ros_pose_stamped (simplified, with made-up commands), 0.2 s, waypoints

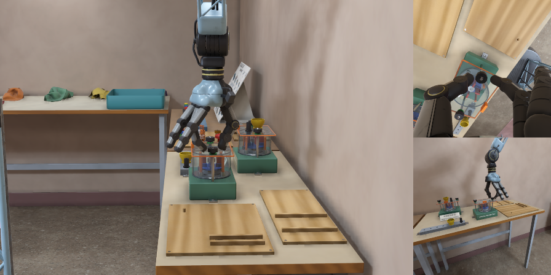R 510 -171 151, 0 -1 -100, -99 -15 0, 35, tips 0 -30 176, 30 114 166, 0 28 177, -30 113 166. Camera 5 -1648 484, 31 93 -20, 95 -31 0
pose: {position: {x: 0.5096, y: -0.1714, z: 0.1507}, orientation: {x: 0.758, y: -0.652, z: 0.001, w: 0.004}}
gripper: {position: 0.0353}
thumb: {thumb_x: 0.0000, thumb_y: -0.0303, thumb_z: 0.1756}
index: {index_x: 0.0303, index_y: 0.1139, index_z: 0.1660}
middle: {middle_x: 0.0000, middle_y: 0.0283, middle_z: 0.1774}
ring: {ring_x: -0.0303, ring_y: 0.1127, ring_z: 0.1664}

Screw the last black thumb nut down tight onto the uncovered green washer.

pose: {position: {x: 0.5102, y: -0.1722, z: 0.1501}, orientation: {x: 0.876, y: -0.482, z: -0.001, w: 0.005}}
gripper: {position: 0.0365}
thumb: {thumb_x: 0.0000, thumb_y: -0.0308, thumb_z: 0.1756}
index: {index_x: 0.0303, index_y: 0.1226, index_z: 0.1587}
middle: {middle_x: 0.0000, middle_y: 0.0292, middle_z: 0.1773}
ring: {ring_x: -0.0303, ring_y: 0.1235, ring_z: 0.1580}
